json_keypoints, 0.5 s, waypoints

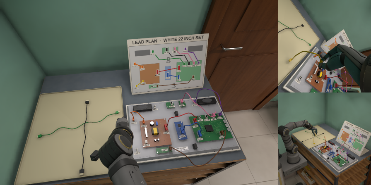R 398 54 1031, 7 -16 -99, 100 -4 8, 2, tips 12 30 105, 14 50 106, 5 38 52. Base. Camera 159 35 1601, 58 -7 -81, -13 -99 0
{"arm": {"points": [389.4, 72.7, 1148.8, 386.8, 54.3, 1029.8, 408.3, 53.5, 1031.4], "thumb": [11.9, 29.6, 105.1], "index": [13.8, 49.5, 106.1], "middle": [5.4, 38.1, 52.4]}, "base": [0.0, 0.0, 0.000]}

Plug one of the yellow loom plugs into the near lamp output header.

{"arm": {"points": [393.2, -51.1, 1075.5, 391.3, -8.3, 963.0, 411.2, -9.6, 963.9], "thumb": [13.7, 45.4, 99.1], "index": [16.0, 34.0, 100.1], "middle": [5.4, 38.1, 52.2]}, "base": [0.0, -0.2, 0.000]}
